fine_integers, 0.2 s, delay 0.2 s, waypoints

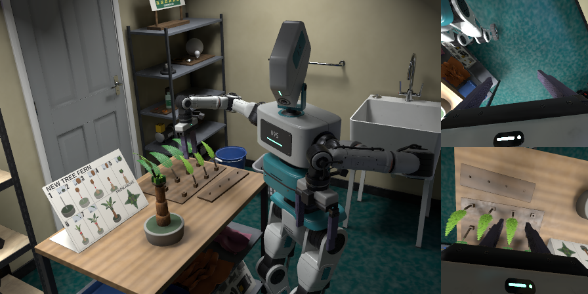R 294 -490 195, -3 7 -100, 86 52 1, 61. L 308 429 288, 0 0 -100, 0 100 0, 128. Base. Camera 1046 1236 1069, -43 -80 -41, -87 49 -4
29410,-48983,19539,-15140,-26822,-634,6066,30790,42892,28781,-22,31406,-22,12800,0,0,0

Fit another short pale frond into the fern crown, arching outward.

28900,-49352,18625,-15156,-26795,-549,6066,30812,42924,28760,-26,31411,1,12800,-1,0,-4
